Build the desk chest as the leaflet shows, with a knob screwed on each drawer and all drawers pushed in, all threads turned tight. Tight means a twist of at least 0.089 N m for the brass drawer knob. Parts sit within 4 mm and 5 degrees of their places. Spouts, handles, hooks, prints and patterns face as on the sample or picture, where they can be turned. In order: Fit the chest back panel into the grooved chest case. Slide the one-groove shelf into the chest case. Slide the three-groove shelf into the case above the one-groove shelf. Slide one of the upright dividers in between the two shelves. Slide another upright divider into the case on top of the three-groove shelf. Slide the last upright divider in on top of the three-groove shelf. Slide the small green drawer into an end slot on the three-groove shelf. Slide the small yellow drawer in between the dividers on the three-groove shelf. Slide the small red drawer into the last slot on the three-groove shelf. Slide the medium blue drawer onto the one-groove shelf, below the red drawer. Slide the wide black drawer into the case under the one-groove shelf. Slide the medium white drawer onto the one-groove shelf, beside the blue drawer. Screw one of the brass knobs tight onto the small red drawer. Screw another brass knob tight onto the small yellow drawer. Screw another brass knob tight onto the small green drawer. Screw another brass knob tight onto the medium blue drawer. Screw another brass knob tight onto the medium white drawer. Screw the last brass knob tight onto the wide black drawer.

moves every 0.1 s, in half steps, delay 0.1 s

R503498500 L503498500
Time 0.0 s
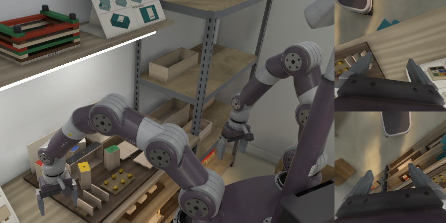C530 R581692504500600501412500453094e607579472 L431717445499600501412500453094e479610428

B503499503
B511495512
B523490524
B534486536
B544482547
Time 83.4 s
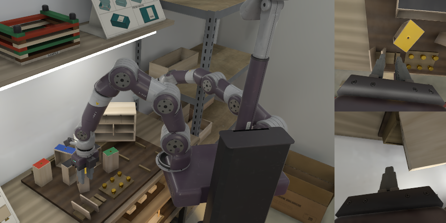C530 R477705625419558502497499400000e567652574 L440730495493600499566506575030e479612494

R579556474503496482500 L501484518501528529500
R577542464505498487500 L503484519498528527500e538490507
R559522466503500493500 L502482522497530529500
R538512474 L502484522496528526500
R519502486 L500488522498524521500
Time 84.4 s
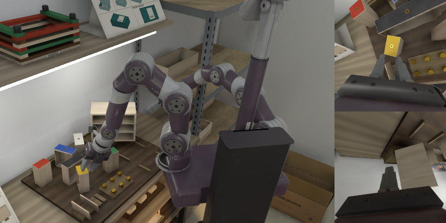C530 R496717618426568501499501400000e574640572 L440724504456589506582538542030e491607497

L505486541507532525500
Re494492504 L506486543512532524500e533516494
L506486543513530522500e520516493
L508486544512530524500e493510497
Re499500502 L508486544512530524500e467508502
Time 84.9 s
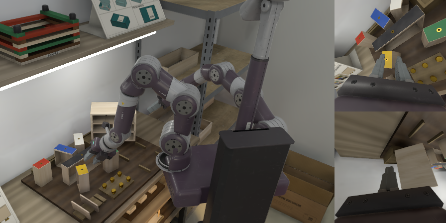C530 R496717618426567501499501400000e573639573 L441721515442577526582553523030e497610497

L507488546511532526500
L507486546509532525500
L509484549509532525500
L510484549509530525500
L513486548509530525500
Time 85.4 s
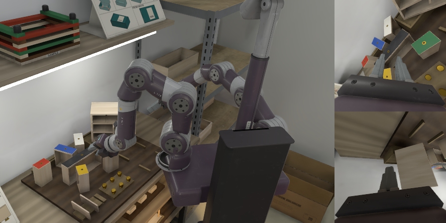C530 R496717618426568501499501400000e573638573 L443717528437561549572569506030e491613497

L513486548509530525500
L512486550510532528500
L512486550510532528500
L514486551509530525500
L517484550509530525500
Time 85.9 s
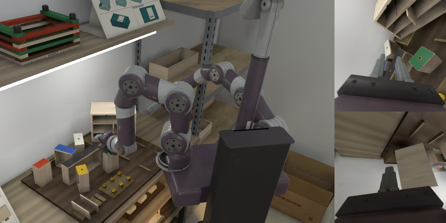C530 R496717618426568501499501400000e573638573 L446714541441542569554584495030e487620499

L519484551510530528500
L519484551510530528500
L519484551511530526500
L519484551511530526500
L521484549511530526500
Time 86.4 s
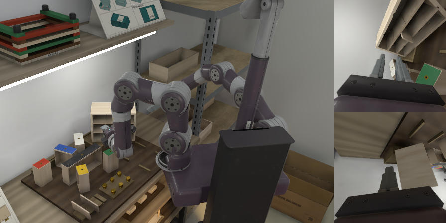C530 R496717618426568501499501400000e573638573 L450710555454522586530595492030e482628503

L523484550512530524500
L526482549512530524500
L526482547514530525500
L523484544514528525500
L519488533510522519500
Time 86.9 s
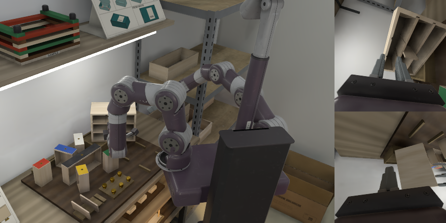C530 R496717618426568501499501400000e573638573 L456706568476504597507600497030e479635508

L514490523506514511500
L508492512504508506500
hold
hold
hold
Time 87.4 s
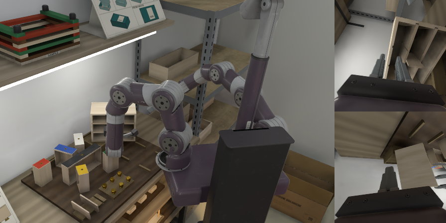C530 R496717618426568501499501400000e573638573 L458705573485499599499600501030e478638511

hold
L499498508500498500500
L494496519
L491496533
L490496541
L492498546
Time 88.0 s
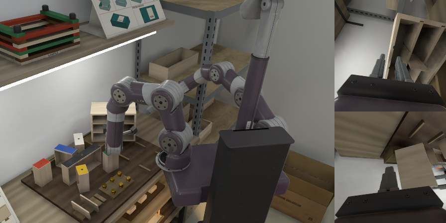C530 R496717618426568501499501400000e573638573 L456705578484498599499600501030e478638513

L493498549
L493496551499498502500
L494496547
L496496543
L496498537
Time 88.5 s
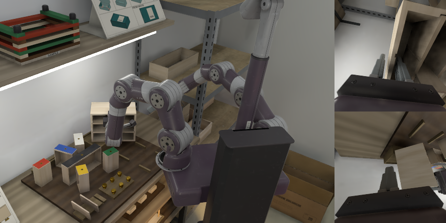C530 R496717618426568501499501400000e573638573 L454704591484498599499600501030e480639522

L497498529
L498498521
hold
L502496501
hold
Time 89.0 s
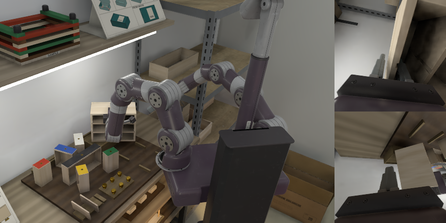C530 R496717618426568501499501400000e573638573 L453705598484499599499600501030e481640526

L503496499500500500470
L503498499
hold
hold
hold
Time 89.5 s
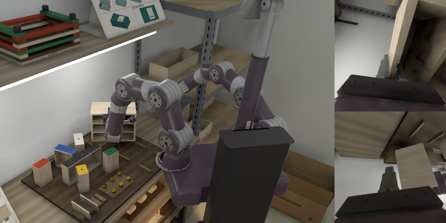C530 R496717618426568501499501400000e573638573 L453705598484499599499600501013e481640526

hold
hold
hold
hold
hold
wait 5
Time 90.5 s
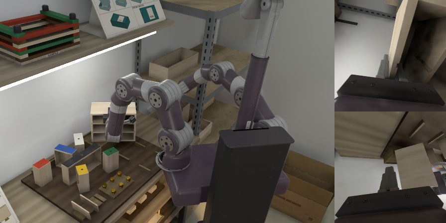C530 R496717618426568501499501400000e573638573 L453705598484499599499600501013e481640526

L503492499
L503486497
L503480499
L501482498500498500500
L497486501502490501500
L493490501502482501500
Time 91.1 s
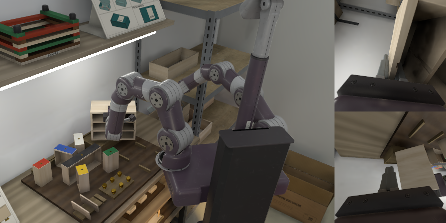C530 R496717618426568501499501400000e573638573 L452702598483499599499600501013e482637525

L489494500500478500500
L487496499501476498500
L487494501501476498500
L488496502500476500500
L488494502502476501500
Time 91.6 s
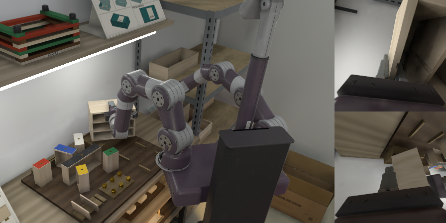C530 R496717618426568501499501400000e573638573 L449702598464499593499600501013e486636528

L487496499502476501500
L487496501500476500500
L487496499500474500500
L489494500503474499500
L489494500503476499500
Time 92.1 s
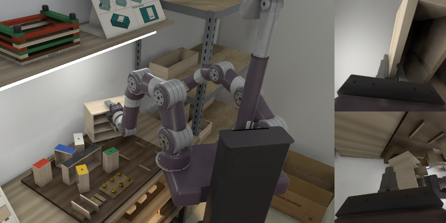C530 R496717618426568501499501400000e573638573 L445702599444499583499600500013e492636533

L487496501500476500500
L487496501500476500500
L489498500502476501500
L489496500502476501500
L489498500500476500500
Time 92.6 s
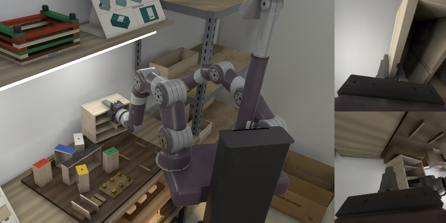C530 R496717618426568501499501400000e573638573 L441702599427499568499600501013e497637539

L489498500501478498500
L494498500503484499500
L498496499502488501500
L501494498
hold
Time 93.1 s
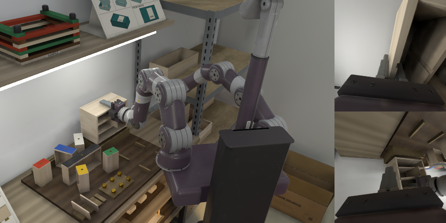C530 R496717618426568501499501400000e573638573 L438702599416499554499600501013e500639543

hold
hold
L503500499500500500500
L505506498
L505508498
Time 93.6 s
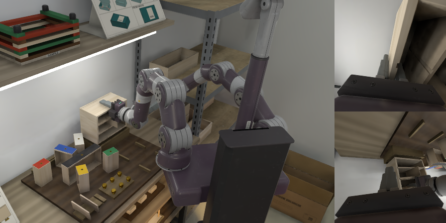C530 R496717618426568501499501400000e573638573 L438703599416499554499600501013e500639543

L505504498497500501500
L505500498
L503498497500500500500
L503496499
hold
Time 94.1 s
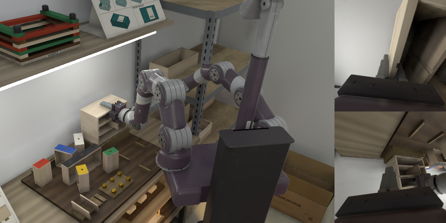C530 R496717618426568501499501400000e573638573 L439704599416500554499600500013e500640544

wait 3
L503498497
L503500497502498501500
L503502499
hold
L503500499
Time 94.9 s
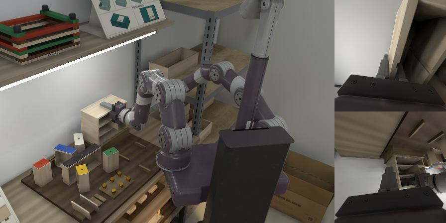C530 R496717618426568501499501400000e573638573 L439705599415499553500600500013e500641545

L501496498
hold
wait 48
L503494497
hold
L505496498
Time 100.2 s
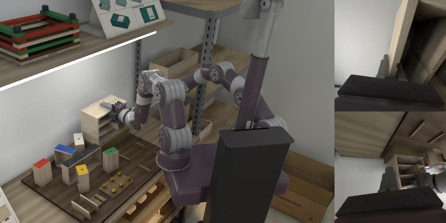C530 R496717618426568501499501400000e573638573 L439705599415499553499600501013e500641544

L505498498
L503500497
hold
L501500498
L503500499
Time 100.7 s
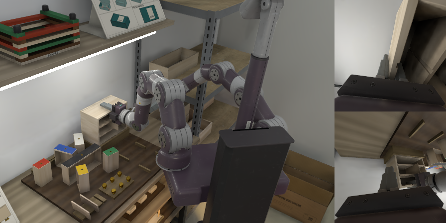C530 R496717618426568501499501400000e573638573 L439706599415499553499600501013e500642545

L503500499
L503498499
L503498497
L503498497
hold
hold
hold
hold
hold
hold
L503496499
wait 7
L503496497500500500515
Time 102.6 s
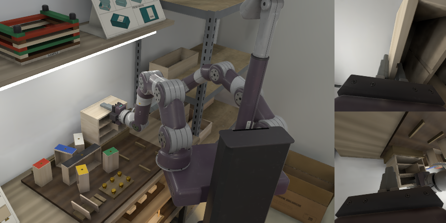C530 R496717618426568501499501400000e573638573 L439706599415499553499600500013e500642545

L503498497
hold
hold
hold
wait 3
L517498490
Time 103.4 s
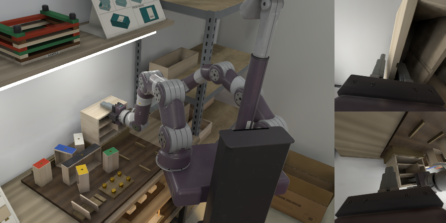C530 R496717618426568501499501400000e573638573 L439707599415499553499600500028e500642545

R501496498 L532498478
R493490501501500503500 L549498468
R482482508503500503500 L561498462
R462466513503500508500 L566498460
R447450515504502510500 L566498460
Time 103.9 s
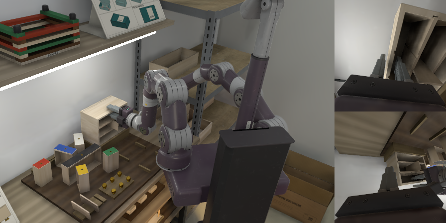C530 R493715619425566502499502400000e573639573 L449707592415500553500600500028e505640544

R437432511505502515500 L564504459
R435422502504504517500 L561512460
R436420487501504520500 L549532470
R435426474500502522500 L532552480502500501472
R434460467498502521500 L517566490
